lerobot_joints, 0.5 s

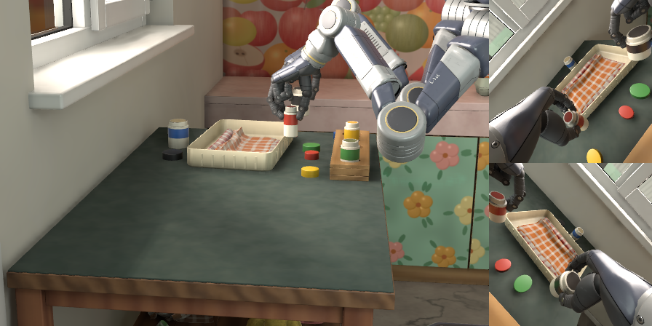R joints -51 51 51 111 -29 -103 -34, 491 -111 908, 1 0 -100, 97 24 0, 40, tips 15 17 124, 24 72 125, 6 72 125, -11 43 56, -22 41 51. L joints 38 58 -59 110 43 -94 27, 497 122 908, 1 0 -100, -94 34 -1, 24, tips 15 -26 124, 24 -66 126, 5 -65 125, -10 -43 56, -22 -42 51. Torso joints 480. Base. Camera 368 1914 1278, 12 -96 -26, -99 -13 0
{"right_j1.pos": -50.9, "right_j2.pos": 51.3, "right_j3.pos": 51.5, "right_j4.pos": 111.1, "right_j5.pos": -29.4, "right_j6.pos": -103.4, "right_j7.pos": -33.7, "right_grip.pos": 42, "right_thumb_x.pos": 15.4, "right_thumb_y.pos": 17.4, "right_thumb_z.pos": 124.3, "right_index_x.pos": 24.0, "right_index_y.pos": 72.0, "right_index_z.pos": 125.4, "right_middle_x.pos": 6.4, "right_middle_y.pos": 72.4, "right_middle_z.pos": 124.9, "right_ring_x.pos": -10.5, "right_ring_y.pos": 43.1, "right_ring_z.pos": 56.0, "right_little_x.pos": -22.1, "right_little_y.pos": 41.5, "right_little_z.pos": 50.7, "left_j1.pos": 37.9, "left_j2.pos": 57.6, "left_j3.pos": -59.1, "left_j4.pos": 109.7, "left_j5.pos": 43.4, "left_j6.pos": -93.6, "left_j7.pos": 26.8, "left_grip.pos": 25, "left_thumb_x.pos": 15.5, "left_thumb_y.pos": -26.2, "left_thumb_z.pos": 124.2, "left_index_x.pos": 24.0, "left_index_y.pos": -65.7, "left_index_z.pos": 125.7, "left_middle_x.pos": 5.4, "left_middle_y.pos": -64.9, "left_middle_z.pos": 125.3, "left_ring_x.pos": -10.3, "left_ring_y.pos": -42.9, "left_ring_z.pos": 55.9, "left_little_x.pos": -22.1, "left_little_y.pos": -41.9, "left_little_z.pos": 51.2, "t1.pos": 480.3, "forward.pos": 0.0, "left.pos": 0.0, "turn_left.pos": 0.0}

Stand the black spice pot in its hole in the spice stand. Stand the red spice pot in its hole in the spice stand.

{"right_j1.pos": -62.8, "right_j2.pos": 44.2, "right_j3.pos": 53.0, "right_j4.pos": 125.5, "right_j5.pos": -31.4, "right_j6.pos": -109.3, "right_j7.pos": -30.2, "right_grip.pos": 26, "right_thumb_x.pos": 17.2, "right_thumb_y.pos": 38.4, "right_thumb_z.pos": 120.2, "right_index_x.pos": 22.6, "right_index_y.pos": 62.0, "right_index_z.pos": 123.3, "right_middle_x.pos": 6.2, "right_middle_y.pos": 63.4, "right_middle_z.pos": 122.2, "right_ring_x.pos": -10.7, "right_ring_y.pos": 43.2, "right_ring_z.pos": 55.9, "right_little_x.pos": -21.8, "right_little_y.pos": 41.5, "right_little_z.pos": 50.5, "left_j1.pos": 40.5, "left_j2.pos": 53.2, "left_j3.pos": -63.3, "left_j4.pos": 125.0, "left_j5.pos": 41.0, "left_j6.pos": -101.5, "left_j7.pos": 35.4, "left_grip.pos": 10, "left_thumb_x.pos": 17.8, "left_thumb_y.pos": -46.3, "left_thumb_z.pos": 118.7, "left_index_x.pos": 22.3, "left_index_y.pos": -54.0, "left_index_z.pos": 122.5, "left_middle_x.pos": 5.4, "left_middle_y.pos": -55.7, "left_middle_z.pos": 122.0, "left_ring_x.pos": -10.4, "left_ring_y.pos": -43.1, "left_ring_z.pos": 55.4, "left_little_x.pos": -21.5, "left_little_y.pos": -41.5, "left_little_z.pos": 51.3, "t1.pos": 481.2, "forward.pos": 0.0, "left.pos": 0.2, "turn_left.pos": 0.0}
